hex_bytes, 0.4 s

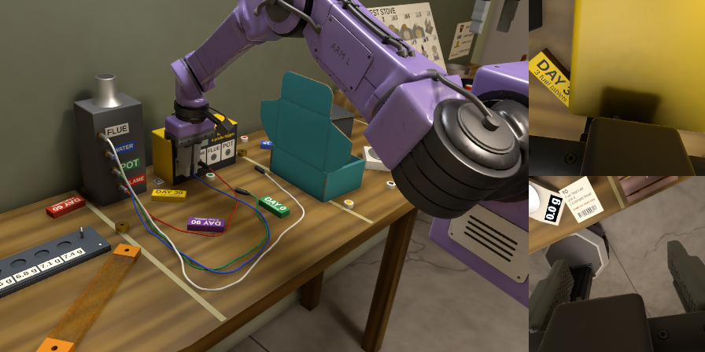R 556 167 1143, 0 100 0, 86 0 51, 94. L -133 463 885, -6 100 7, 70 0 71, 10. Base. Camera 510, 3 47 88, 100 -7 0

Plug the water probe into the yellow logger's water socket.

8008008008008008000007FB7FC7ED800800800BA27FB800801
